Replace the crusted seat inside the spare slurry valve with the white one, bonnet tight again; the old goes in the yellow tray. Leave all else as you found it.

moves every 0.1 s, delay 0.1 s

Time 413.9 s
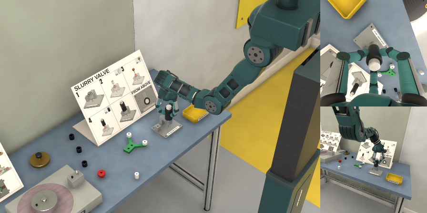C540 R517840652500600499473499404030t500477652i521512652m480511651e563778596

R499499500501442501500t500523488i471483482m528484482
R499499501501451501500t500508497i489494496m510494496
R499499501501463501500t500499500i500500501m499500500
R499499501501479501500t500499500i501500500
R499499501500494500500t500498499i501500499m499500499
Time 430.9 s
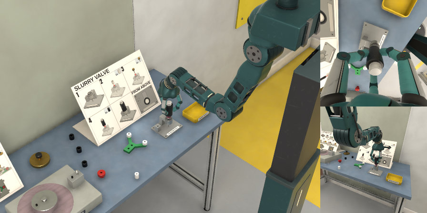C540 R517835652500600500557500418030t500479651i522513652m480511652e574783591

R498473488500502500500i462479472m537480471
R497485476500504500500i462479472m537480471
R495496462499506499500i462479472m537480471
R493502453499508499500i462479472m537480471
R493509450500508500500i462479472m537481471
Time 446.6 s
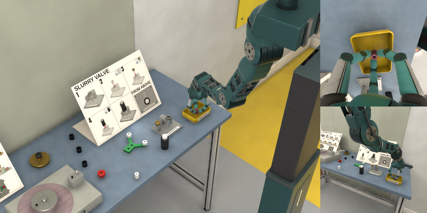C540 R552860679500600500515500401019t500483651i516509652m485509652e579779605

Rt500497501
hold
R500493500
R500481500t500499500
R500467499
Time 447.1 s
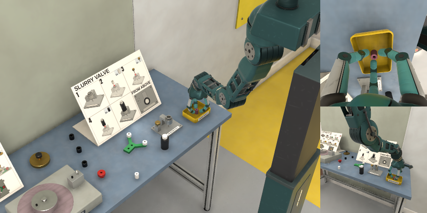C540 R552859679500600500515500401026t500479652i519511652m481511653e580780603

R499456498
R494454491500499500500
R486461480499498500500
R477474466499497500500t500497500i503502500m497502500
R469488455499497500500
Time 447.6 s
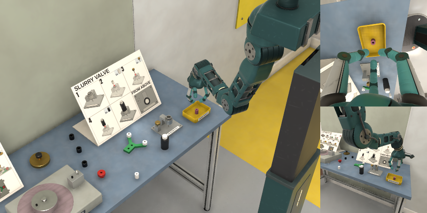C540 R550840675500600500516500401027t500478652i519511652m481511653e581782598

R464497446499497500500t500497500
R463500444500497500500
R463500444500497500500
R463501445499497500500
R463501445499497500500
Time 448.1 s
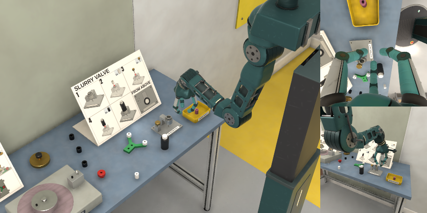C540 R533837649500600501522501402034t500475652i522513652m478512653e582785584

R463500445499496500500
R463500444499496500500
R463500444499497501500
R463500444499497501500
R463500445499497500500
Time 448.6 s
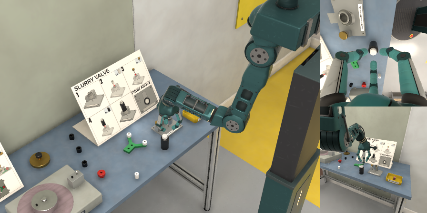C540 R514837620500600501527501404034t500474652i522513652m478513653e580785578

R463500445499496500500
R463500445499496500500
R463500445499497500500
R463500445499497500500
R467505450499497500500
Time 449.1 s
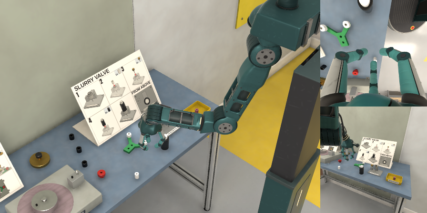C540 R495837592500600501533501406034t500474652i522513652m478513653e567783573

R474513460499497500500
R483519474
R492522487
R497518496
R499509500
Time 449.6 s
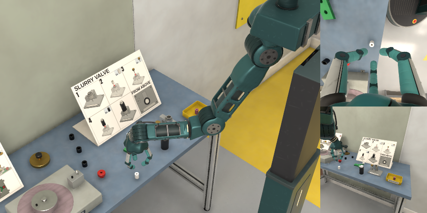C540 R484844574501600500537500407034t500474652i522513652m478513653e555777567

hold
R501501500
R501501500
hold
hold
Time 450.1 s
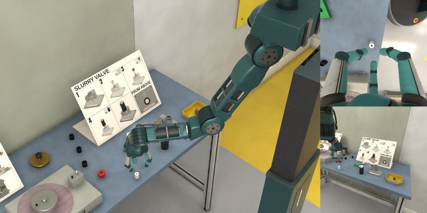C540 R483846573500600500537500407034t500474652i522513652m478513653e554777567

R499509504
R498518507
R499526507
R499528503
R500526501
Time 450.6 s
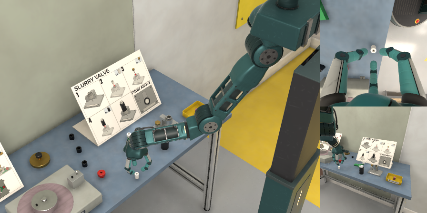C540 R483854576501600500537499407034t500474652i522513652m478513653e552776567

R500520500
R500511500
hold
hold
Rt500502500i498499500m503498500
Rt500505500i496498500m505497500
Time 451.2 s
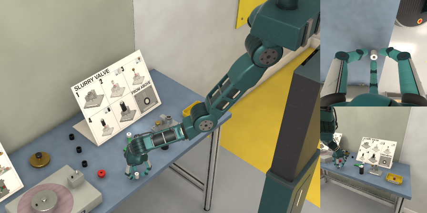C540 R483861576500600500536500407034t500474652i522513652m478513653e548773567

hold
Rt500505500i496498500m505497499
Rt500505500i496498500m505497499
Rt500505500i496498500m505497500
Rt500505500i496498500
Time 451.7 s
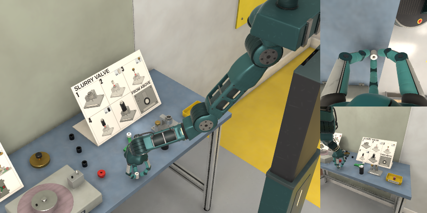C540 R483861576500600500537500407019t500482652i517510652m486508652e548774567

Rt500505500i496498500m504498500
Rt500501500i499500500m501499500
Rt500504498i494497497m506496497
Rt500508495i489494494m512493493
Rt500511494i486492492m515492491
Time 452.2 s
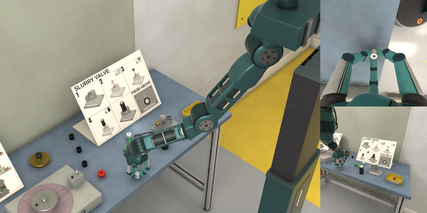C540 R483861576500600500537500407014t500485653i514508653m488507653e548774567

hold
hold
R499486500
R500471501
R502456504
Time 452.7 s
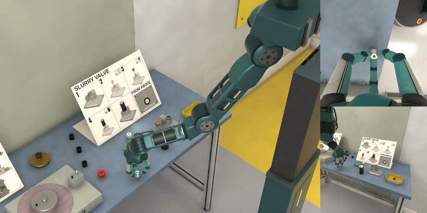C540 R483857576500600500537500407013t500486652i514508652m488507652e549774567

R506451509500501500500
R511453523500503500500
R517462538500505500500
R524476552500506499500
R528489561500507499500
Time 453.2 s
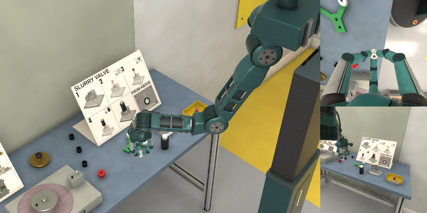C540 R488836587499600500532500405013t500486652i514508652m488507652e559780571

R530498565500508499500
R529500565500508500500
R529500564501508500500
R530500565501508500500
R530500565501508500500
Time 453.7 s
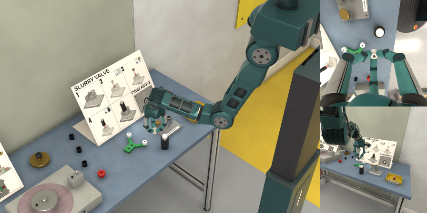C540 R503834620500600499519500402013t500486652i514508652m488507652e568782580

R529500564501508500500
R526501558501507500500
R522502550501506500500
R515508533501504500500
R508512517
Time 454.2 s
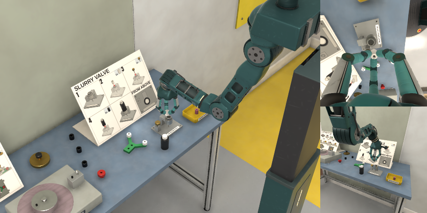C540 R516835649499600499507499400013t500486652i514508652m488507652e569781590

R503511506
hold
R499501500
R499500500500501500500
R500500500
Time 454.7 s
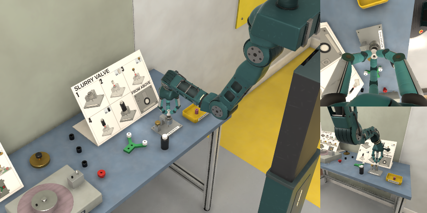C540 R517839652499600500506500400013t500486652i514508652m488507652e569781592

hold
hold
R500505499
R500509499
R500511499
R499510500
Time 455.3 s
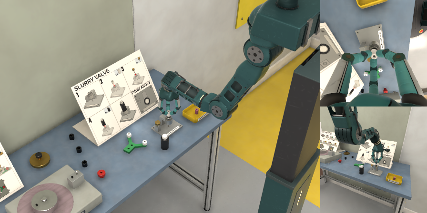C540 R517841652499600500505500400013t500486652i514508652m488507652e569781592

R499509500
R500507500
R500505500
R500503500
R499502500
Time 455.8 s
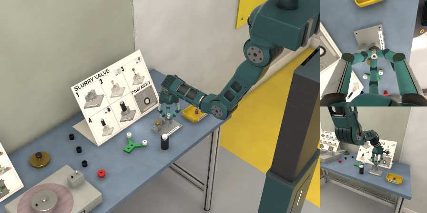C540 R517845652499600500505500400013t500486652i514508652m489507652e569781592

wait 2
Rt500507497i490494495m509495495
Rt500502499i497498498m503498498
Rt500499500i501500500m499500500
Rt500499500
R500501500t500498500i501501500m499501500
Rt500498500i502501500m498501500
Rt500494500i505503500m493504500
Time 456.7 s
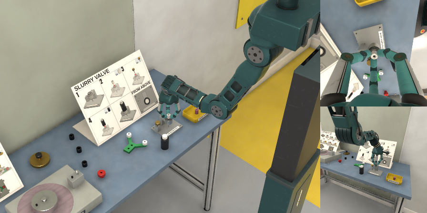C540 R517845652499600500505500400017t500483652i516509652m487507652e569781592

hold
Ri502501500
hold
R500498500
R499489500
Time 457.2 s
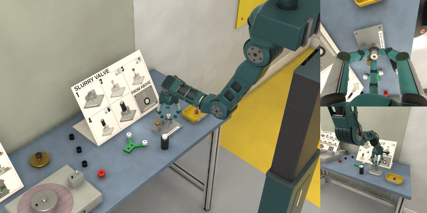C540 R517845652499600500505500400029t500478652i520512652m481511652e569781592

R497480499t500496500i502501500m497502500
R487480496t500495500i504502500m496502500
R477488493
R471502491
R472516491
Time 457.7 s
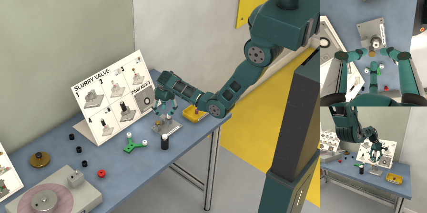C540 R511838650499600500505500400037t500473652i523513652m477513652e566780593

R482527494
R492532498
R499529500
R501521500
R501511500
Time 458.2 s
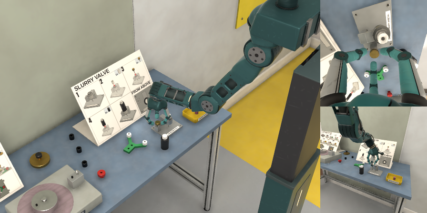C540 R504851648500600500505500400038t500473652i524514652m477513652e559776595

R500504500
hold
Rt500502500i498499500m502499500
Rt500504500i496498500m504498500
Rt500504500
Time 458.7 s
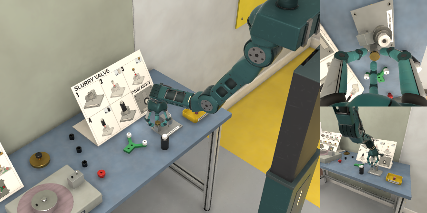C540 R504853648499600500505500400036t500474652i523513652m477513652e558776596

Rt500504500i496498500m504498500
Rt500504500i496498500m504498500
Rt500504500i496498500m504498500
Rt500504500i500500499m504498500
Rt500504500i501500500m501500500
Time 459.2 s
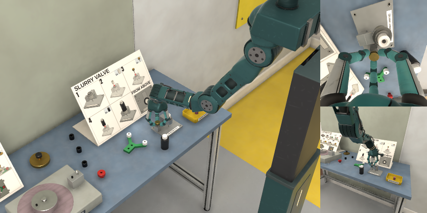C540 R504853648499600500505500400024t500480652i518511653m483510653e558776595

Rt500501499i496498498m503498498
Rt500504497i490494496m508496496
Rt500506497i488493495m510494495
hold
hold
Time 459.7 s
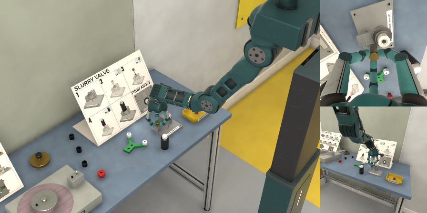C540 R504853648499600500505500400021t500482652i517510652m484509652e558776595

R500487500t500507497
R500474500m510495495
R500463500i489494495
R500459500t500508496i488493494m512494494
R503457500t500509496i486492494m513493494
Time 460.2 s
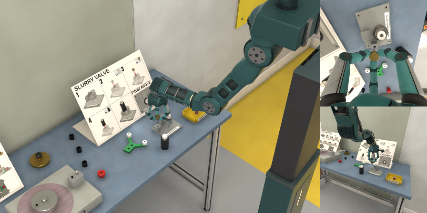C540 R504842648499600500505500400021t500482652i517510652m484509652e560777594

R507460502i486492493
R518471506
R529485510m513493493
R530499510
R522507507
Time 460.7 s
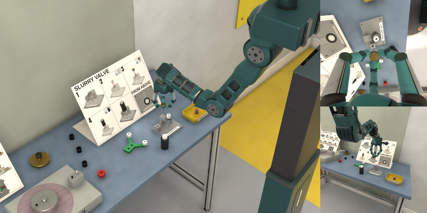C540 R513828650499600500505500400020t500482652i517510652m484509652e565779593

R512513503
R504517501
R500518500
R499516500
R500513500
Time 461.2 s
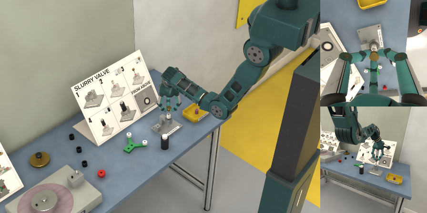C540 R517835652499600500505500400020t500482652i517510652m484509652e569781592

R500511500
R500508500
R500504500
hold
hold
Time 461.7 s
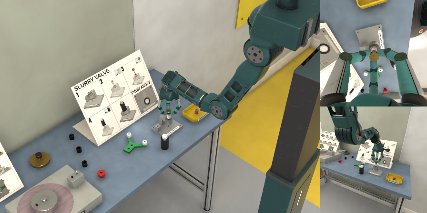C540 R517839652499600500505500400022t500481652i518510653m484509652e569781592

Rt500505498i493496497m507497497
Rt500501500i499500500m501500500
Rt500499500i501500500m499500500
R500501500t500498500i501501500m499501500
Rt500498500i502501500m498501500
Rt500497500i502501500m498501500
Rt500495500i504502500m495503500
Rt500495500
Rm496502500
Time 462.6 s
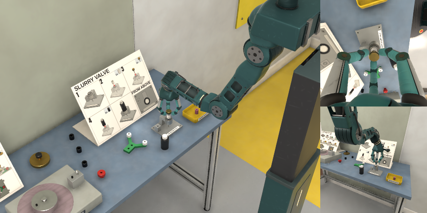C540 R517840652499600500505500400029t500477652i521512653m481511652e569781592

hold
R500493499
R500482498500499500500
R498477490500496500500t500494500i505503500m495503500
R497482477500492499500t500492500i507504500m493504500
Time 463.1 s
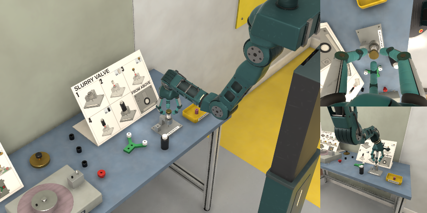C540 R517836651499600500506500400036t500474652i523513653m477513652e570781592

R495490461500486499500
R493496446500481500500
R492502442500480500500
R493508449500482500500
R495514464499487500500
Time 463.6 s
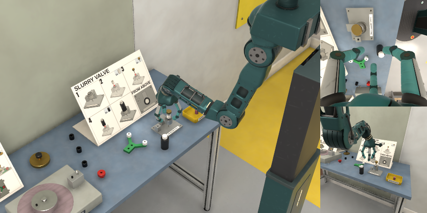C540 R514831631500600501530501405052t500466652i530517653m470517652e577785582

R497519481499493500500
R499518493499497500500
R500511499
hold
R500500500
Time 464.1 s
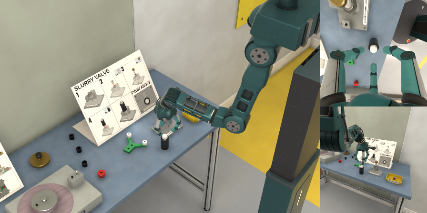C540 R513839621500600500543500410052t500466652i530517653m470517652e581786578

hold
hold
R499512501i499499500
R499525501t500504499i494496498m506497498
R500535501t500501501i498499500m502499500
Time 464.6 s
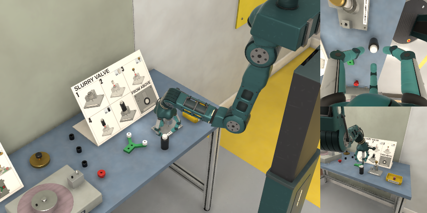C540 R513840621500600500542500409052t500466652i530517653m470517652e581786578

R500538500t500504499i493496498m506496498
R500533500t500512496i485491494m515491494
R500525499t500500501i502501501m499501501
R500513500t500496502
R501507500t500494502i508505503m492504503
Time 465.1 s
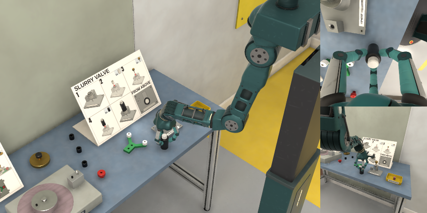C540 R513856621500600500542500409034t500473651i521512650m478512650e579785579

R499501501i503502500m497502501
Rt500503500i497498500m502499500
Rt500505500i495497500m504497500
Rt500505500
Rt500505500i495497500m504498500
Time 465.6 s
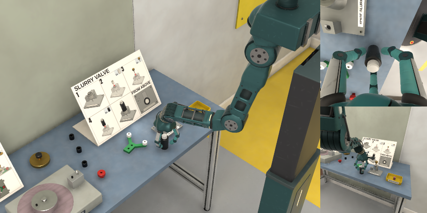C540 R513858621500600500542500409042t500471653i525515653m474515652e579785579

Rt500505500i495497500m504497500
Rt500505500i495497500m504497500
Rt500504498i495497498m505497498
Rt500512495i485491492m515491493
Rt500519490i475486485m524486486
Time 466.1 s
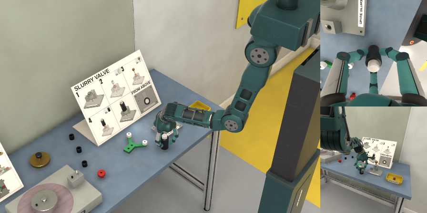C540 R513858621500600500542500409033t500475653i521512653m478513653e579785579

Rt500521489i473485483m526485484
Ri474485484
Rt500520490
hold
hold
R500487500
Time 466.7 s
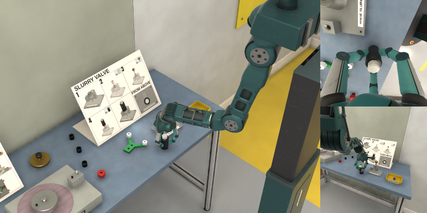C540 R513858621500600500542500409030t500477652i520511652m479512652e579785579

R500473500
R500459500
R501452500
R501448502
R501449507500499499500
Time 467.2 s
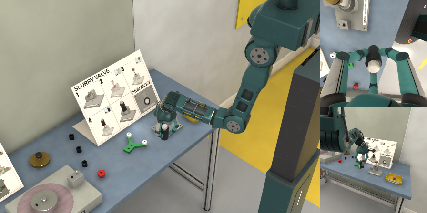C540 R513841621499600501542501409030t500477652i520511652m479512652e581786578

R502456520500497499500
R505466533499495499500
R507480544499493500500
R508492550500492500500
R508499549500492500500
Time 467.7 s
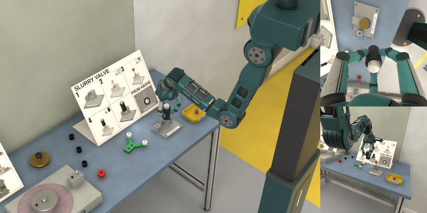C540 R515823635500600500550500413030t500477652i520511652m479512652e577784583

R507501544500493500500
R505506529501495500500
R503511515
R501510504
R500504501
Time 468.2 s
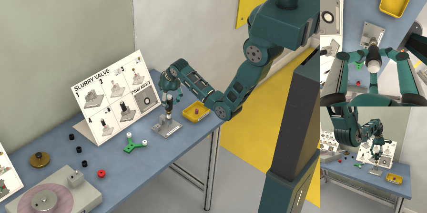C540 R518827652500600500557500418030t500477652i520511652m479512652e574782592

hold
hold
R500507500
R500513499
R501518499
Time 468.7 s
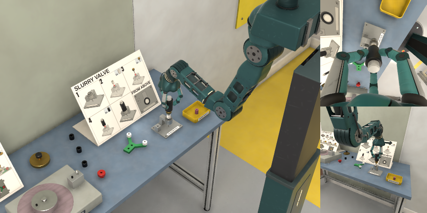C540 R517829652500600500557500418030t500477652i520511652m479512652e574782592

R500519499
R500519500
R500518500
R500515500
R500511500
